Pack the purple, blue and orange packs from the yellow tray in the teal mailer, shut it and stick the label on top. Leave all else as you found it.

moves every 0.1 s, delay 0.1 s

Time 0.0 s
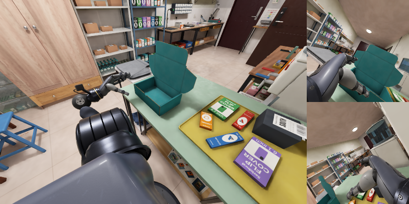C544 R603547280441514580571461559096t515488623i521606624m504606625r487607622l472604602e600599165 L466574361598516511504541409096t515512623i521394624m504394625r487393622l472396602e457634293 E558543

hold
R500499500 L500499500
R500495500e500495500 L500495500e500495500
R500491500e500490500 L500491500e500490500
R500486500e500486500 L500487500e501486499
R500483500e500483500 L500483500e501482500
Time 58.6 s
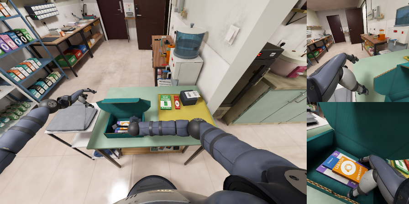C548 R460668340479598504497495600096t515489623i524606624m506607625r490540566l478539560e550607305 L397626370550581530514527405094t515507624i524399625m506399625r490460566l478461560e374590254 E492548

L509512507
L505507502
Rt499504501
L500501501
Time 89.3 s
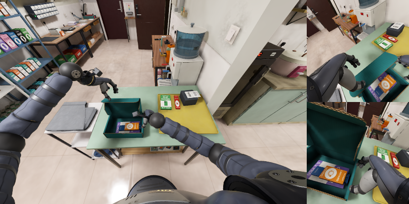C548 R484646338463593500507502600067t515506624i523588625m506588625r490540566l478539559e572623281 L443604356525596484477490403052t515486624i524420625m506419626r490460566l479461559e384582276 E492548

L517502500
L505501499
L500500499
hold
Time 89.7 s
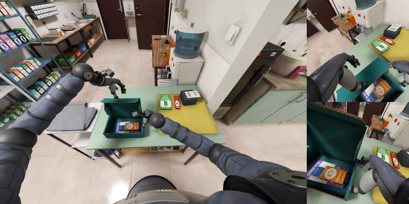C548 R483646338462593500507502600067t515506624i523588625m506588625r490540566l478539559e572623281 L451604356525596484477490403052t515486624i524420625m506419626r490460566l479461559e387583280 E492548

hold
hold
R501499499
hold
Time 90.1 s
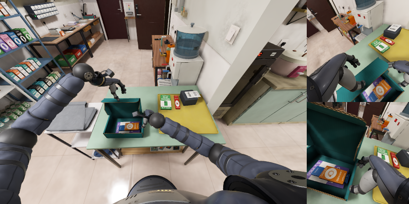C548 R484646338462593500507502600067t515506624i523588625m506588625r490540566l478539559e572623281 L452604356525596485477490403052t515486624i524420625m506419626r490460566l479461559e387583280 E492548

hold
hold
R499500492t500501500i500498500
R497499484t500511500i500493501m500495500r500500499l501500499
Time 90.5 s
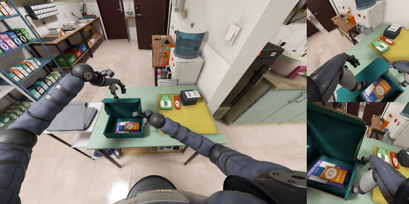C548 R484646338462593500507502600067t515506624i523588625m506588625r490540566l478539559e572623281 L452605356525596484477490403052t515486624i524420625m506419626r490460566l479461559e388583280 E492548

R494498477t500503500i500496500m500497500r500501500l501500500
R490497473500500499500t500510500i500494500m500495500r500500499
R477498476500498497500t500498500i500501500m500499500r500500501l500500501
R464498484501497494500m500499500e465501508
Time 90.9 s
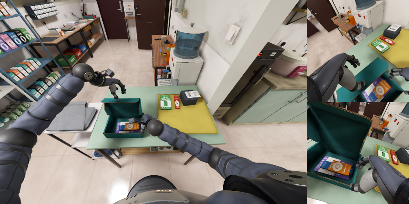C548 R480645327463593500506502600053t515514624i523581625m506584625r490540565l479539559e570625277 L451604356525596484477490403052t515486624i524420625m506419626r490460566l479461559e387583280 E492548

R455499493501496492500e454496516
R451500501500495491500
R454501508500495492500
R459501513501496493500e459482521
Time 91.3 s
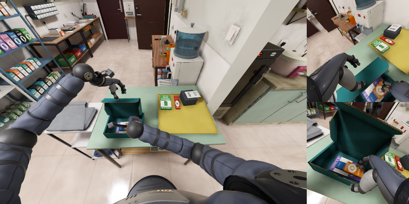C548 R461645325475597499500501600058t515510624i523583625m506583625r490540566l479539560e552624282 L452605356525596484477490403052t515486624i524420625m506419626r490460566l479461559e388583280 E492548

R465503517501496494500e468474529
R470505520501497494500e474471530
R478513517500498496500e481475524
R484520512500498497500e488480518
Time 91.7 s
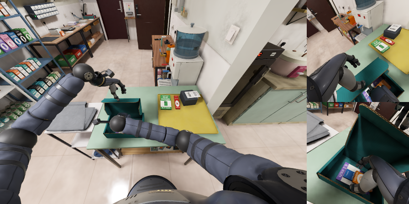C548 R446647333485599499495500600058t515510624i523583625m506583625r490540566l479539560e536614293 L452605356525596485477490403052t515486624i524420625m506419626r490460566l479461559e387583280 E492548

R492525506e495488511
R499526502e500494506
R501522500e502495505
R501516500e501494506
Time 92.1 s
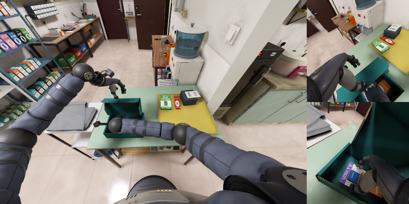C548 R443659335487599499493500600058t515510624i523583625m506583625r490540566l479539560e532607299 L452604356525596485477490403052t515486624i524420625m506419626r490460566l479461559e387583280 E492548

R501512500e500495505
R500508500e500496503
R500504500e500498502
R500501499
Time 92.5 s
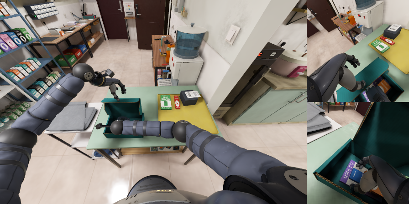C548 R444663335486599499493500600058t515510624i523583625m506583625r490540566l479539560e532606301 L452605356525596484477490403052t515486624i524420625m506419626r490460566l479461559e388583280 E492548

hold
hold
Rt500504500i500496500m500496500
Rt500505500i500495500m500495500
Rt500505500m500495500
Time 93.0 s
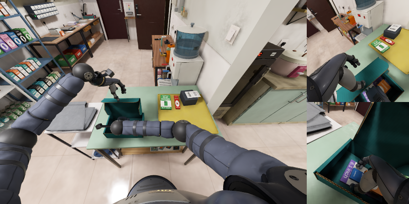C548 R444663335486599499493500600054t515512624i523581625m506581625r490540566l479539560e532606301 L452604356525596484477490403052t515486624i524420625m506419626r490460566l479461559e388583280 E492548

Rt500504500i500495500m500495500
Rt500504500i500495500m500495500
Rt500504500i500495500m500495500
Rt500504500i500495500m500495500
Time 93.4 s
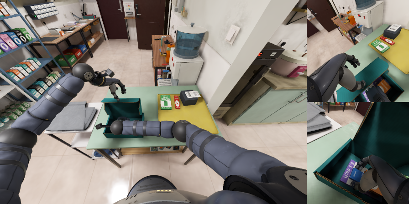C548 R444663335486599499493500600043t515517624i523575626m506575625r490540566l479539560e532606301 L452604356525596485477490403052t515486624i524420625m506419626r490460566l479461559e388583280 E492548

Rt500504500i500495500m500495500
Rt500504500i500495500m500495500
Rt499500500i500495500m500501500
Rt500505499i500498499m500498499r500500499
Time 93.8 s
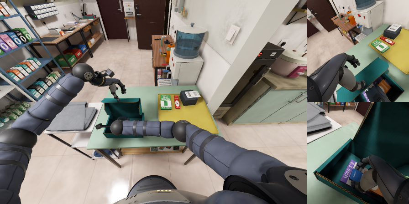C548 R444663335486599499493500600036t515519625i523570626m506571625r490540566l479539560e532606301 L452604356525596485477490403052t515486624i524420625m506419626r490460566l479461559e388583280 E492548

Rt501512498i500496499m500496499r500500497l500500497
Rt501517496i499494498m500493498l501500497
Rt501515497r500500497
Rt501515497i499492498m499492498r500500497l501501497
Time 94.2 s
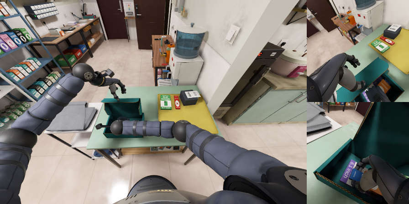C548 R444663335486599499493500600034t515522624i523570625m507571625r490540564l479539557e532606301 L452604356525596484477490403052t515486624i524420625m506419626r490460566l479461559e388583280 E492548

Rr500500497
Rr500500497l500500498
Rr500500497l500500498
R498500500
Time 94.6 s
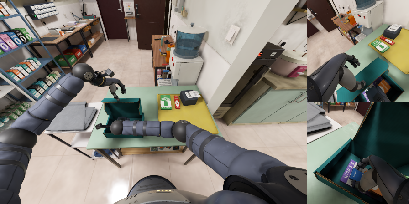C548 R444663335486599499493500600033t515522624i523570625m506570625r490540560l479540554e532606301 L452604356525596484477490403052t515486624i524420625m506419626r490460566l479461559e388583280 E492548

R496500501500501500500r500501497l500501498
R494500501
R492500501500501500500
R491500502500501500500m500493498r499501499l500501499
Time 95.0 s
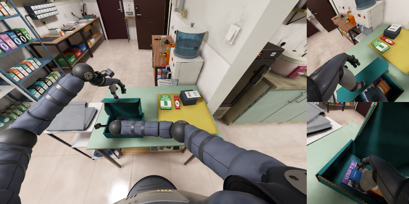C548 R442663336486599499494500600033t515522624i523570625m506570625r490541557l479541552e530605300 L452604356525596485477490403052t515486624i524420625m506419626r490460566l479461559e387583280 E492548

R491500502
R492500501500501500500
R495500501r500502499
hold
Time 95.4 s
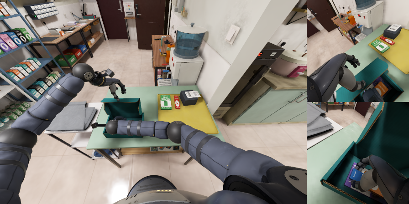C548 R438663336487599499496500600033t515521624i523570625m506570625r490541556l478542551e526604299 L452604356525596485477490403052t515486624i524420625m506419626r490460566l479461559e388583280 E492548

hold
R500500500
hold
Rt500511498i500494499m500495498
R500499500t500504500i500498500m500498500
Rt500499500i500501500m500501500
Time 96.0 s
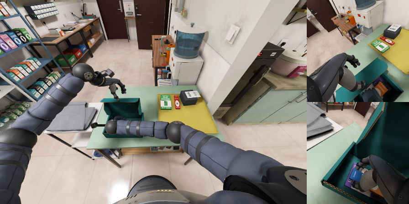C548 R438663336487599499496500600034t515521624i524570625m506570625r490543556l478542551e525604299 L452604356525596485477490403052t515486624i524420625m506419626r490460566l479461559e388583280 E492548

Rt500498500i500502500m500502500
Rt500497500i500504500m500503500
Rt500497500i500504500m500504500
R500498500t500489500i500512500m500512500r500498504l501498502
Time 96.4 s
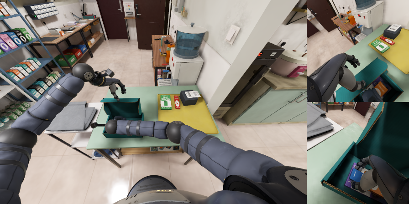C548 R438663336487599499496500600040t515518625i524573625m506573625r490543556l478542551e525604299 L452604356525596484477490403052t515486624i524420625m506419626r490460566l479461559e388583280 E492548

R500495500t500488500i500514500m500514500r500499504l501497503
R501488500m500511500r500498507l500498505e503495505
R505473498e508485516
R510461494500501501500r500500503l500500503e515482521
